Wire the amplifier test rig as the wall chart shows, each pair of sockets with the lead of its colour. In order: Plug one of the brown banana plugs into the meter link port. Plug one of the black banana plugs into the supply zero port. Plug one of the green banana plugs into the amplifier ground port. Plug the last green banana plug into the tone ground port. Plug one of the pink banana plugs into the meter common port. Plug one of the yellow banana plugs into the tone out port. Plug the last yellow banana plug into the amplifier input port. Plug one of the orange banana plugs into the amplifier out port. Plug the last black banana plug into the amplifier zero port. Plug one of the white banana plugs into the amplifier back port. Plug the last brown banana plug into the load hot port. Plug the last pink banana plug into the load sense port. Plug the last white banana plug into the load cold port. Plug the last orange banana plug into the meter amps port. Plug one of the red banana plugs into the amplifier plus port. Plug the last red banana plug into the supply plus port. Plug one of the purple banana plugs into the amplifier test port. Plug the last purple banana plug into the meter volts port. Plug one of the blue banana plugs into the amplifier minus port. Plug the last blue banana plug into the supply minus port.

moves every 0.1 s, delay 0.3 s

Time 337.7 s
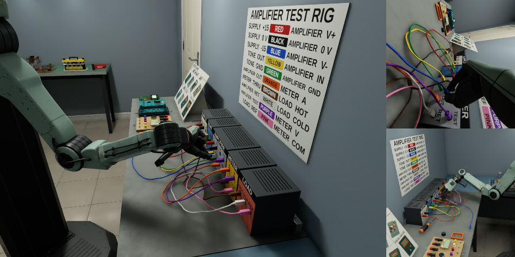C526 R512621440568571520485487598000t518542649i522568650m508555575r486552567e402607417

R510499502500500501500
R508498501500500503500
R506497501499500505500
R504497501t501510497i501490497r500500501
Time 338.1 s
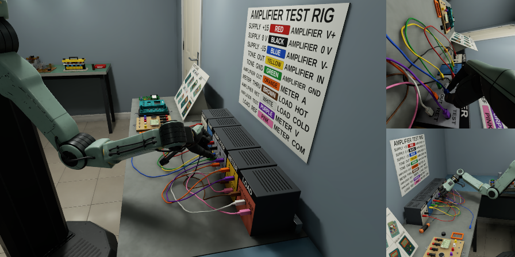C526 R516621441567571520485487598000t518542649i522568650m508555575r486552567e405605417

Rt501512496i502488496
Rt501514496i502487496
Rt502516495i503485494
Rt502518494i503483493
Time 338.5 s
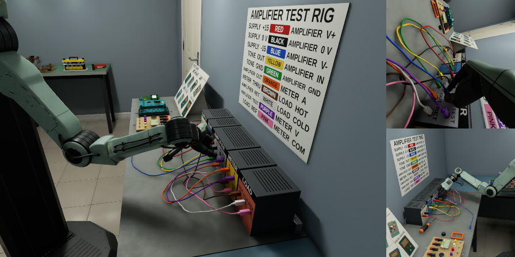C526 R518620441563575519485487598000t519542649i522568650m508555575r486552567e410602417

R503500500500500501500t502520493i503481492
R505500501500500502500i503482493
R507500502499500502500
R507500501499500503500
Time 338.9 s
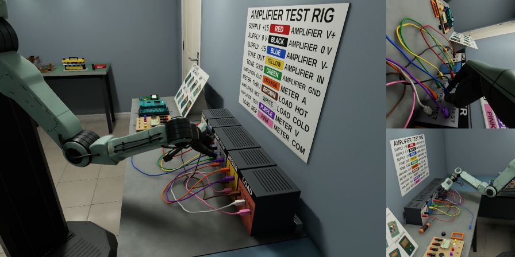C526 R518620441564575519485487598000t519542649i522567650m508555575r486552568e410602417

R505500500
R505501501500500501500
R505502502
R505501503
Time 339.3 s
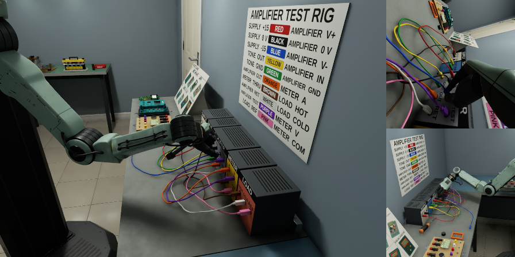C526 R520620441560578519486488598000t519543648i523567650m508555575r486552568e413600417

R505501502
R506501501
Rt500511497i500490497
R504502501498500499500t500501500i500499500
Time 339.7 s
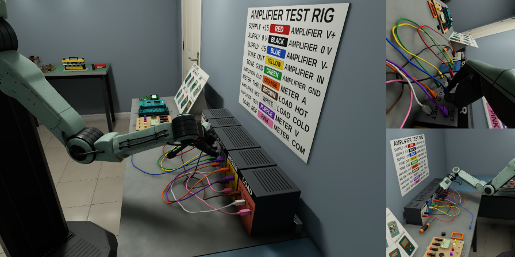C526 R520619442560578519486487598000t519543648i523567650m508555575r486552568e414599417

R504502501497501498500t500499500i500501500
R502502501498501498500
R499501501498500498500t500499499i500500499
R498500500497500498500i500501500
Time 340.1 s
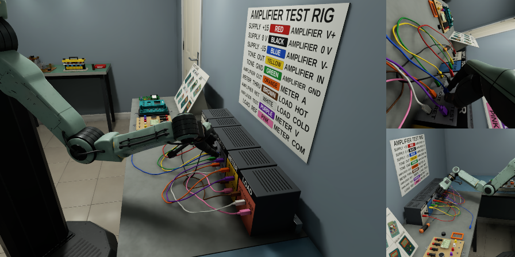C526 R521619442560578517486489598001t520542649i523569651m508555575r486552568e414599417

R495500500497501498500t500498500i500503500
R489502498498501498500t500498500i500503500
R485503496498500498500t500502501i499498500m499498514r501496512
R484503496498500498500t500505500i499496500
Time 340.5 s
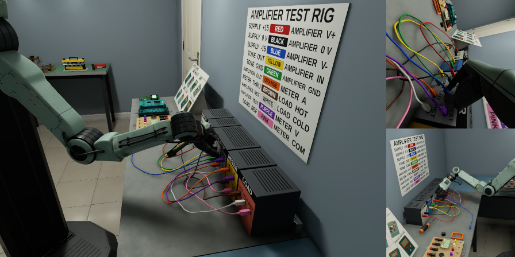C526 R521620442563577514486494599003t519540648i523570650m508555575r486552568e413600418

R488503497497501498500
R493502498t500505500i500495500
R497501500498500499500t500504500i500495500
R500500500t500504500i500495500
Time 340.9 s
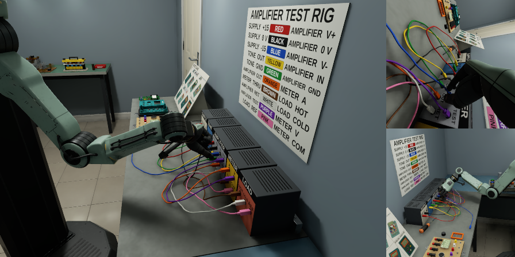C526 R514621440565575511487497599000t519542649i522569650m508552588r487548578e407605419

Rt500505500i501494499
Rt500505500i501493499
Rt500506499i500497499
R502500500i501493498
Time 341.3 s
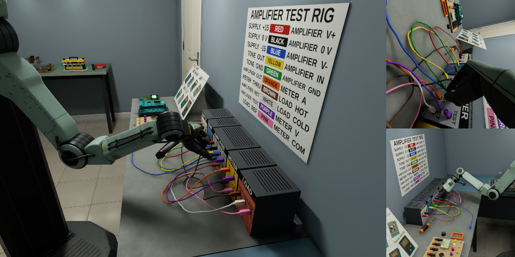C526 R513621440566574508487500599000t519545649i522565651m507553589r487548579e404606419

R504500500t501517494i503483494m501500498r500501498
R507500501t502529489i505472488m501500496r500500496
R509500502t504535484i507466483
R511500501m500500496r500500496
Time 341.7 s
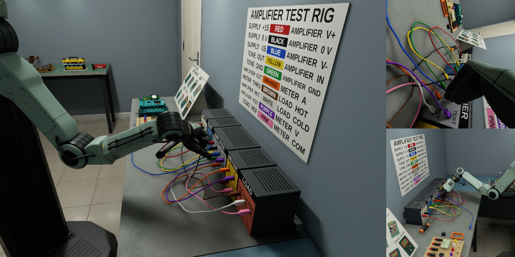C526 R513621440566574508487500599000t520546650i522564651m507553589r487548579e404606419

R512501500m500500496r500500497
R513501501m500500496r500500497
R514501504m500500496r500501497
R515501505m500500496r500501497
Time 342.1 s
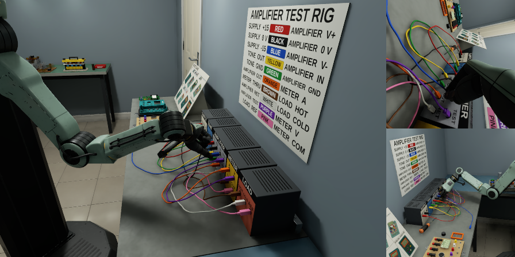C526 R515621440566575509487500599000t520547649i523562650m508553584r487548574e406605419

R514502502r500501497
Rm500500497r500501497
R513501501m500501497
Rr499501498
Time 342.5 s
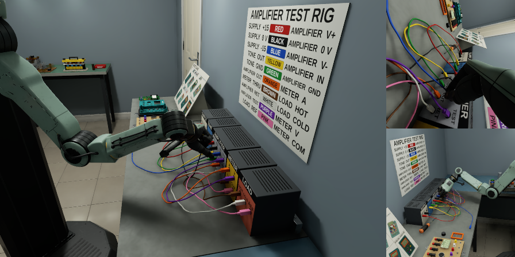C526 R516621441565575508487500599000t520547649i523562650m508553579r487549571e407604420

Rr499502499
hold
R510501501t503532486i506470485m500500501
R504501500t501517493i502485493m500499505r501498504
R501500500t500498498i499507500m500501509r501497509
R502500501t500490500i499512500m500499511r501497511
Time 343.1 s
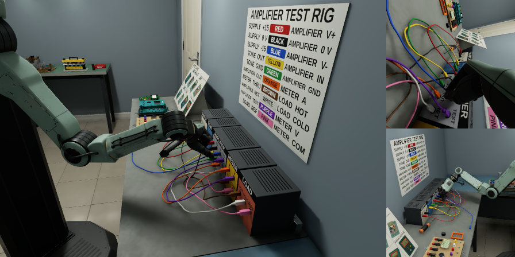C526 R516621441565575509487500599000t520547649i523562650m508554576r486552567e408604420

R502500501t499489500i498513500m500499509
R500500500t499490501i498511500
R496496500500502501500t500497500i500503500
R491488502500507504500
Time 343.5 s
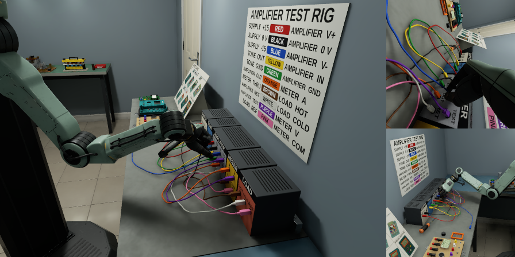C526 R515621441566575508487500599000t520545648i522568650m508553584r487549576e406605420

R485483506501511507500i500498500
R479485509502513509500t500501500
R475488512502515509500
R472492515503515510500
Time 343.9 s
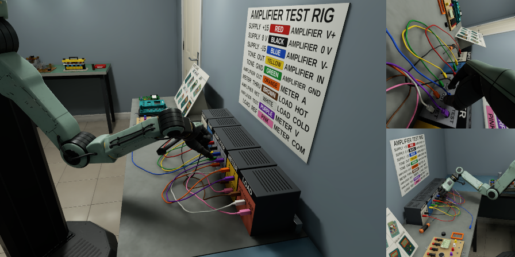C526 R514619441565576505492500600009t519536649i521576650m508552589r487548579e405606420

R470495516504515510500
R468499518505515510500
R467500519505515509500
R466501519505515509500
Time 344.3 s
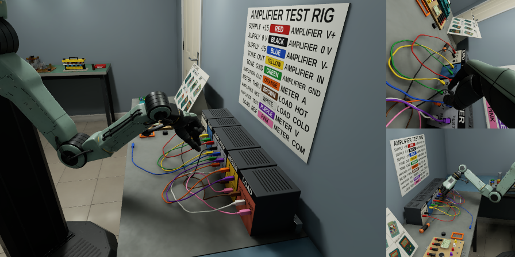C526 R503614445553584495514497599007t519537649i521575650m508552589r487548579e400609424

R466502520505515509500
R465503521505515509500
R464505521506515509500
R464505521506515509500
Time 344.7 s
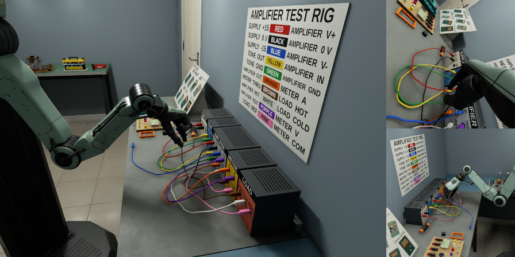C526 R487614453539592491538493592007t519537649i521575650m508552589r487548579e390614429

R464505521506515509500
R465506521506515509500
R465507520506515509500
R465507520506515508500
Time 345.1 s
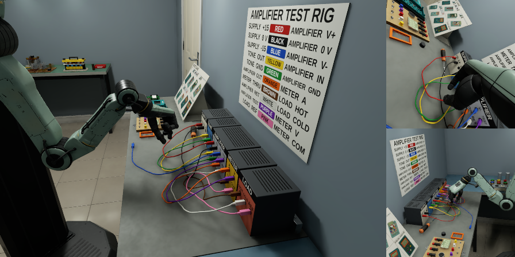C526 R471616462524597491559492580007t519537649i521575650m508552589r487548579e378618432

R466508519507515508500
R467509518507515508500
R468509517507515508500
R470510517508514508500
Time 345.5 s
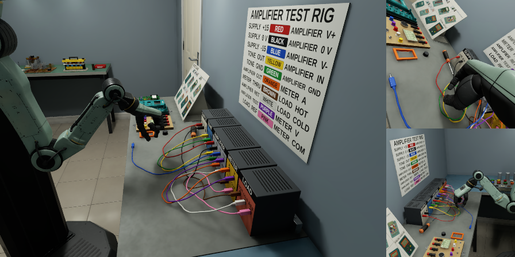C526 R455619472511599496577494564007t519537649i521575650m508552589r487548579e367620433

R474512515508514508500
R477514512508515507500
R482515509508514506500
R490514505506511504500
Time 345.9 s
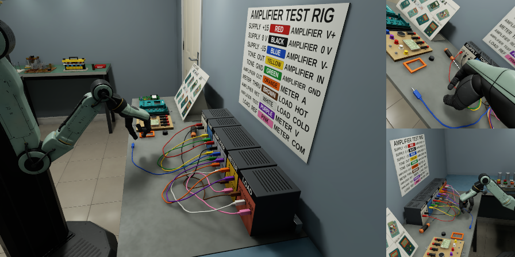C526 R440623480499600506590498544007t519537649i521575650m508552589r487548579e355621431

R496510502504507502500
R499505500
hold
hold
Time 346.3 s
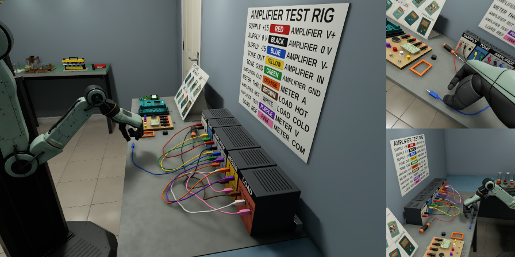C526 R432629484493598518597503525007t519537649i521575650m508552589r487548579e347621426

hold
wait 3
R497508508500504500500
R494516516501508500500
R494518516500508500500
